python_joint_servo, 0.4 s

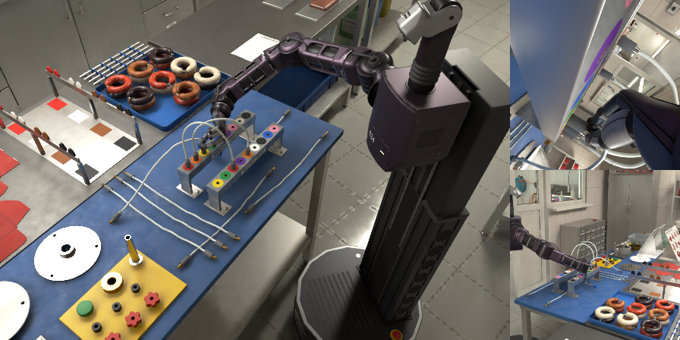R joints 67 65 -96 74 7 54 -20, 548 -251 137, 87 44 -22, -44 90 1, 0, tips 9 33 105, 21 39 105, 7 41 105, -8 36 47, -18 35 43. Torso joints 747. Base. Camera 641 741 1077, -17 -66 -73, -97 25 0
arm.servo_j([1.162, 1.128, -1.670, 1.292, 0.119, 0.934, -0.352])
arm.gripper.move(0.000)
arm.move_thumb(0.009, 0.033, 0.105)
arm.move_index(0.021, 0.039, 0.105)
arm.move_middle(0.007, 0.041, 0.105)
arm.move_ring(-0.008, 0.036, 0.047)
arm.move_little(-0.018, 0.035, 0.043)
torso.move(0.747)
base.move(0.000, 0.000, 0.000)

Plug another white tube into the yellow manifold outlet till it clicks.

arm.servo_j([1.147, 1.116, -1.680, 1.258, 0.114, 0.945, -0.355])
arm.move_thumb(0.014, 0.054, 0.096)
arm.move_index(0.017, 0.031, 0.101)
arm.move_middle(0.004, 0.032, 0.100)
arm.move_ring(-0.009, 0.036, 0.047)
torso.move(0.746)
